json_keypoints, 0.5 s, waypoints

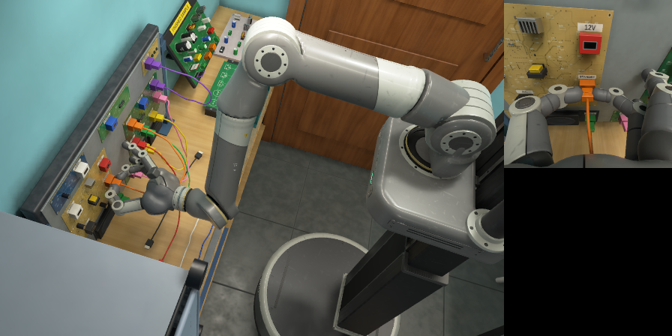R 741 200 1026, 98 0 -19, 0 -100 0, 11, tips 0 -19 156, 30 95 176, 0 15 159, -30 95 176. Base. Camera 342 651 1946, 8 -56 -83, -95 -31 11
{"arm": {"points": [623.0, 199.9, 1048.5, 741.0, 215.2, 1026.3, 740.9, 183.9, 1026.3], "thumb": [0.0, -19.4, 156.3], "index": [30.3, 95.1, 175.8], "middle": [0.0, 15.2, 159.3], "ring": [-30.3, 95.2, 175.6]}, "base": [0.0, 0.0, 0.000]}

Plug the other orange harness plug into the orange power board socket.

{"arm": {"points": [643.5, 199.9, 1048.0, 761.5, 209.5, 1026.1, 761.4, 189.0, 1026.2], "thumb": [0.0, 0.8, 144.1], "index": [30.3, 95.3, 175.8], "middle": [0.0, -18.2, 135.7], "ring": [-30.3, 95.8, 175.4]}, "base": [0.2, 0.0, 0.000]}
